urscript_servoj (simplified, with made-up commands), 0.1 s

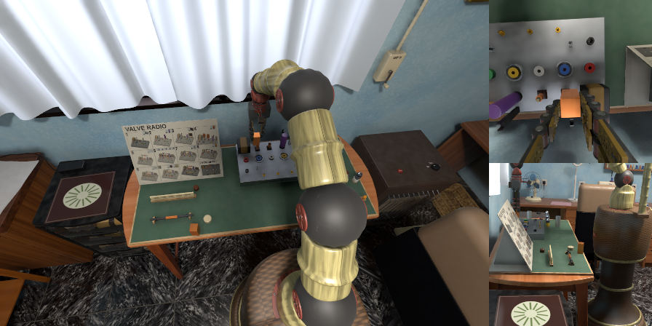R joints 4 33 24 68 2 55 2, 725 -45 193, -1 2 -100, 13 99 2, 31. Torso joints 263. Base. Camera 52 174 959, 56 -13 -82, -23 -97 0
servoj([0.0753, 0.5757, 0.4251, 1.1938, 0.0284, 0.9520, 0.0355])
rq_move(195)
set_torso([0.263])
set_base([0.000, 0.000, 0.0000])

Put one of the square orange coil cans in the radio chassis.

servoj([0.0901, 0.6204, 0.4250, 1.1624, 0.0160, 0.9333, 0.0102])
rq_move(213)
set_base([0.000, 0.000, -0.0001])
